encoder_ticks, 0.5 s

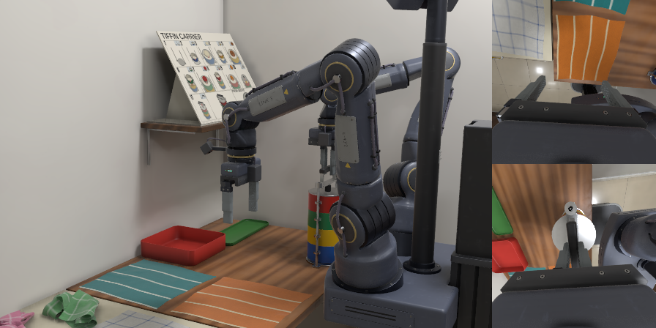R joints -40 -8 -21 119 -22 76 117, 296 -211 272, 0 0 -100, -100 2 0, 15. L joints -23 0 -16 116 -21 68 16, 339 236 247, 0 0 -100, 0 -100 0, 110. Torso joints 516. Base. Camera -339 1480 625, 46 -87 -18, -88 -47 1
1597,1955,1808,3407,1795,2914,3378,15,1784,2046,1871,3366,1805,2827,2233,110,516,0,0,2048

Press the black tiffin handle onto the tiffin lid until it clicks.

1598,1958,1811,3411,1790,2909,3383,0,1784,2046,1871,3366,1805,2827,2233,110,516,0,0,2048
